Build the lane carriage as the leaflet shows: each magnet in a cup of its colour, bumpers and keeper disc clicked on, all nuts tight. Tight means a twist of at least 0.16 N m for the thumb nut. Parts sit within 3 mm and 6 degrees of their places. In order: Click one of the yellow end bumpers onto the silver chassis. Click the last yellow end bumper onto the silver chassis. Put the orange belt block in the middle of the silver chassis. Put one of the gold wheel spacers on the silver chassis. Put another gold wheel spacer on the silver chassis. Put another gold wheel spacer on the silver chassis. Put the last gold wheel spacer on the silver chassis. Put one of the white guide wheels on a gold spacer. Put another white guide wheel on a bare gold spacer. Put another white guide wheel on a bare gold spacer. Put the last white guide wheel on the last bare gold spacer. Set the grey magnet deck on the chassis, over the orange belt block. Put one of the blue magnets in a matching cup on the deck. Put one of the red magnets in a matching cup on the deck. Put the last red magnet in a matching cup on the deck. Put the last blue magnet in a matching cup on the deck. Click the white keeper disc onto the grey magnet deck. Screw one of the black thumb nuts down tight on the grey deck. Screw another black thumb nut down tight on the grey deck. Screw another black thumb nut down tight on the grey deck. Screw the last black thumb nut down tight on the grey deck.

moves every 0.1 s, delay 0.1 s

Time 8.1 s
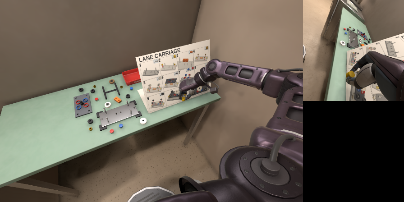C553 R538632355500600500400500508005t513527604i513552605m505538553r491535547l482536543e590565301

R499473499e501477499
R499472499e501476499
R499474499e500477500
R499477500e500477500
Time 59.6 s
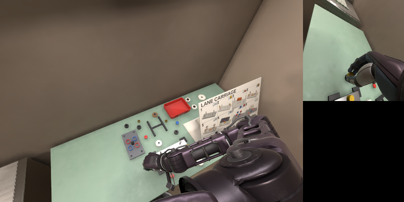C553 R500669286500600500404500528008t513529605i520549605m505550606r492535551l482534546e582594295

R525496542500507500500r499500499l500500499
R521509536500506500500
R515516527500505500500
R508518516500503500500
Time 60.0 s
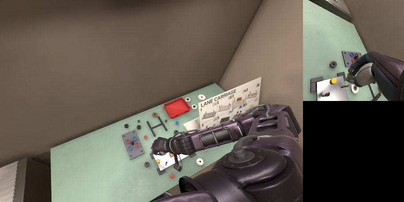C553 R508667300500600500407500536008t513529605i520549605m505550606r491535550l482534545e586587296

R503517508500502500500
R501511502
R500504500
R499500499501501499500
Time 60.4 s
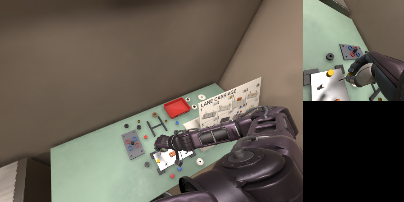C553 R510674305500600499408500539008t513529605i520549605m505550606r491535550l482534545e585589296

Rt499506499i500498500
hold
hold
hold
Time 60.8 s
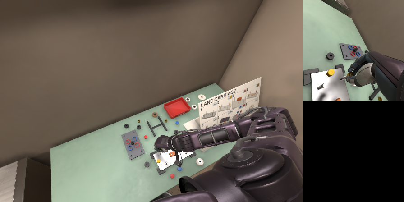C553 R510674305500600500408500540008t513529605i520549605m505550606r491535550l482534545e585590295

hold
R500501499
R500502499
R499504499
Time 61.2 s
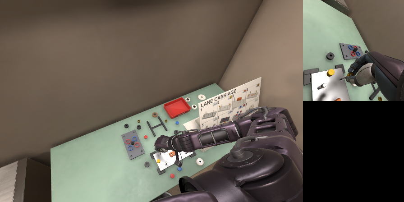C553 R511674305500600500408500540008t513529605i520549605m505550606r491535550l482534545e585590295

R499505500
R499506500
R499506499
R499506499
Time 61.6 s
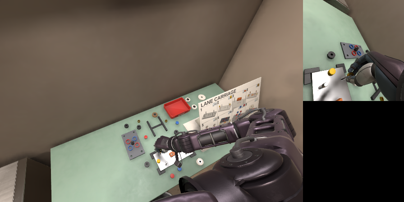C553 R510677305500600500408500540008t513529605i520548605m505550606r491535550l482534545e584592295

R500506500t499507497
R500505500
R499505499
R499506500
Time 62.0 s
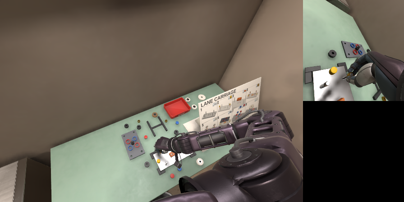C553 R511679305500600500408500540008t513529605i520549605m505550606r491535550l482534545e584593294

R499506500
R499506500
R499506500
R499506500
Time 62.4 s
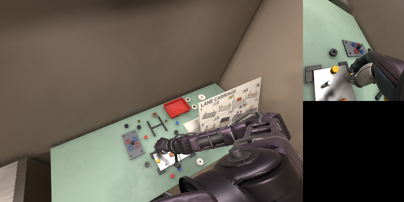C553 R510682305500600500408500540008t512529604i520548605m505550606r491535550l482534545e583595294

R499505500
R499505500
R499506500
R499506500
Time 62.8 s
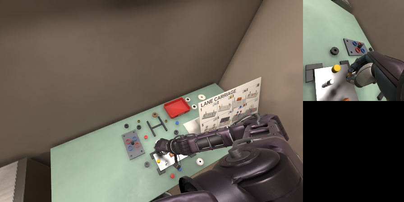C553 R510684305500600500408500540008t512529604i520548605m505550606r491535550l482534545e582596293

R500506500
R500506500
R499505500
R499503500
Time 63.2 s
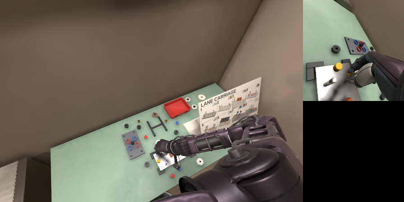C553 R511686305500600500408500540008t512529604i520548605m505550606r491535550l482534545e582598293

hold
hold
R499501500500499500500t500503500i500499500m500497499
Rt500499500i500499500m500499500
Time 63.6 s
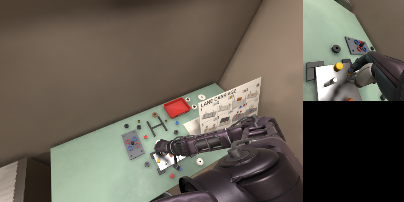C553 R510686305500600500408500540008t512529604i520548605m505550606r491535550l482534545e581598293

R499500500500499500500t500498500i500502500m500502500
R500499499t500496500i500505500m500505500
R500498499t500491500i501511500m500510500r500500501l500500501
R499494499i500509500r500500502
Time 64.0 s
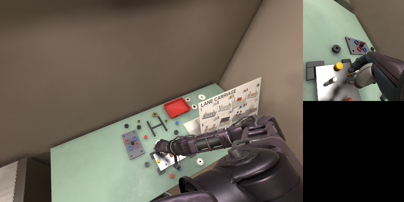C553 R511686305500600500408500539015t513525605i520552605m505554606r491535550l482534545e581598293

R499484500m500504500l500500501e504488507
R499472500500502500500t500498500r500500502l500500501
R500461505500506500500l500500501
R501456511500509500500r500500502l500500501
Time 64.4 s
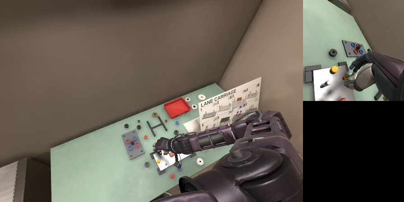C553 R511676305500600500409500542028t513519605i520559605m505560606r491535552l481534547e585591295

R505464524500514500500l500500501
R508477538500518500500r500500502l500500501
R509490547500520500500l500500501
R510497549500520500500
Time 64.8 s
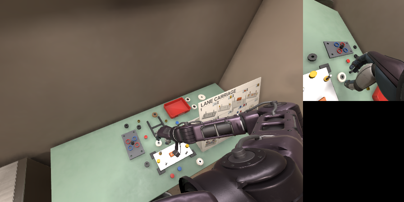C553 R513666316500600500419500558028t513518605i520559605m505560606r491535554l481534548e588585296

R510499550500520500500r500499501l501500501
R510499549500520500500
R510501549500520500500
R510504549501520500500l500499501e487505511
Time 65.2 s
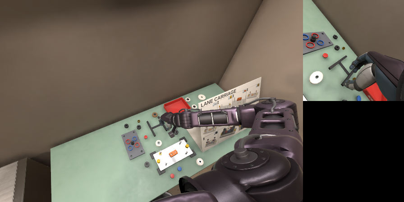C553 R518666339500600499441500581028t513518605i520559605m505560606r491534555l482534549e584585299

R509512545501520500500
R508522540501519499500
R505533527500517499500
R503540514501514499500l501500500
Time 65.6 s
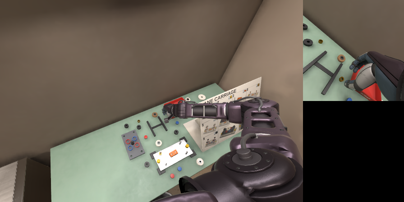C553 R521674355500600499464501593028t513518605i520559605m505560606r491534556l482533550e576592303

R501537504501508500500
R500531499
R500522498
R500516498
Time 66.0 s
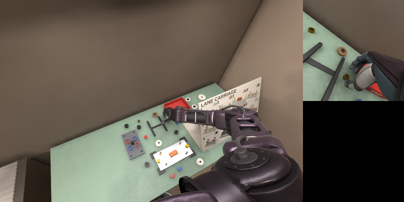C553 R522687357500600500471500596028t513518605i520559605m505560606r491534556l482533550e569600301

R499508499
hold
R499500499
hold
hold
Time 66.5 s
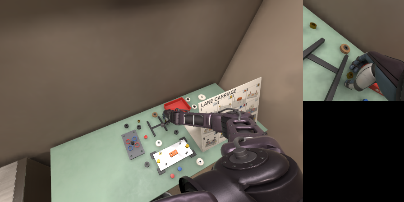C553 R521689356500600500471500596028t513518605i520559605m505560606r491534556l482533550e568602301

R500500499t500506499i500495500m500494499
R500500500500499500500
R499500500t500505500i500495500m500494500
Rt500503500i500495500m500495500
R499500499t500503500i500495500m500495500
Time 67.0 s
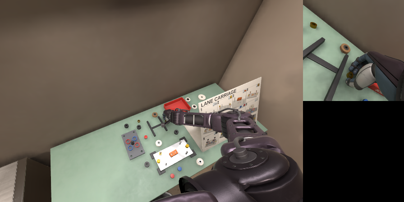C553 R521689357500600500470500595016t513524604i520553605m505552605r491534556l482533550e568602301

Rt500504500i500495500m500495500
Rt500504500i500495500m500495500
Rt500499500m500495500
Rt500503499i499498499m500499499
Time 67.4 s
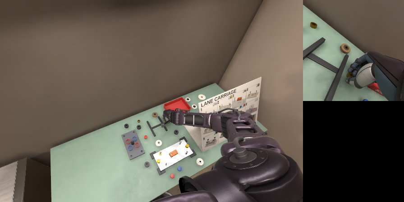C553 R521689357500600500470500595009t513526605i520549606m505548606r491534556l482533550e568602301

Rt501507498i499498499m500499499r500500498l500500498
Rt501508498
Rt501508498i500497499m500498499r500500497l500500498
Rt500507499m500497499l500500498
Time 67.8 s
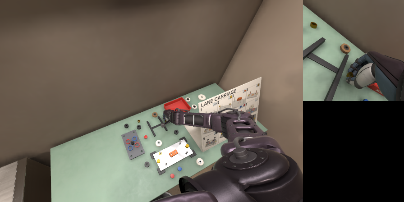C553 R521689357500600500470500595009t513527604i520549606m505548605r491533553l482533548e568602301

R499497499t500506499i499496499r500500498
R499485499r500501498l500501498
R500470499
R501457496500501500500e523473505
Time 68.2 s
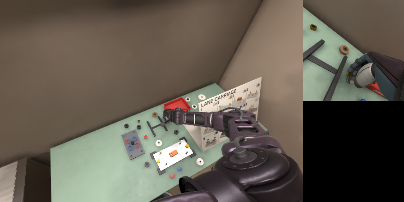C553 R521685356500600500470500595008t512527605i520549606m505547606r492534551l482534546e569601301

R503451490500503500500e526469503
R509457477500505500500t501506498r500501499
R515469463500505500500
R519483453499505500500
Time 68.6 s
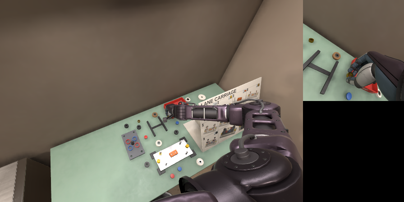C553 R524668350500600501475499597008t513527604i520549606m505547606r492535550l482534545e580590301

R521493449499506500500
R521501448499506500500
R521505449500505500500
R517511457500505500500
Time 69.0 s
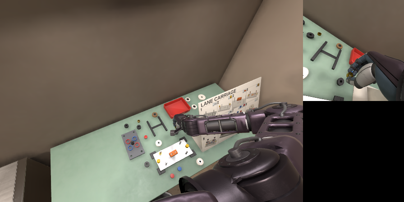C553 R533665331500600500482500598008t513527604i520549606m505547606r492535550l482534545e590584294

R513516467500504499500
R507518480499503499500
R503517490499502500500
R501512496
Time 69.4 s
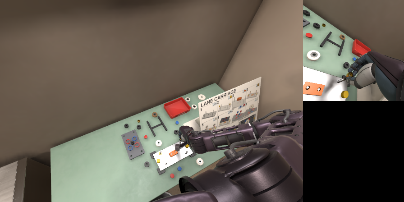C553 R538672319500600500488500599008t513527604i520549606m505547606r492535550l482534545e593584289

hold
hold
hold
hold
R498501501
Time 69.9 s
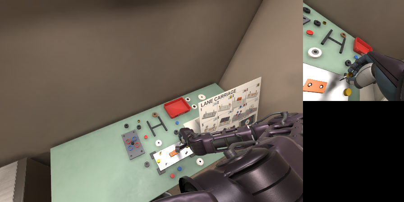C553 R538674319500600500488500599008t513527604i520549606m505547606r492535550l482534545e593586288

R498502501
R499504501
R499505500e497501503
R499505499
